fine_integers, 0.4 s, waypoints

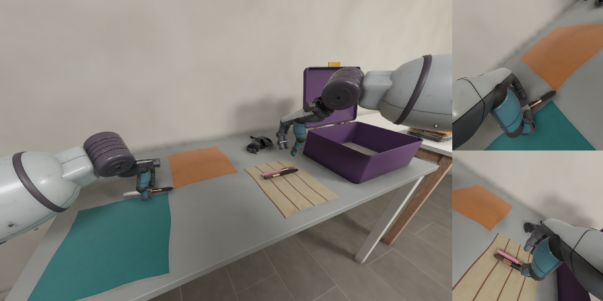R 734 -399 938, 1 1 -100, 100 9 1, 34, tips 21 31 153, 30 85 154, 5 86 154. L 797 115 803, 1 0 -100, -100 8 -1, 17, tips 24 -32 133, 26 -84 135, 8 -54 93. Base. Head -16 28. Camera 278 -25 1213, 85 -24 -47, -28 -96 0
73408,-39898,93779,21209,23141,156,3377,2102,3098,15320,3022,8474,15441,536,8555,15393,79687,11479,80265,-21243,23102,-109,1738,2408,-3155,13315,2554,-8434,13494,836,-5431,9319,0,0,0,-2805,4853

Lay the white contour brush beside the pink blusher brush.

73393,-39888,93795,21210,23142,159,3340,2122,3092,15317,3018,8482,15438,539,8563,15389,80918,11461,80291,-21239,23088,-128,1744,2402,-3163,13320,2539,-8461,13494,845,-5437,9299,-1,6,-2,-2805,4852
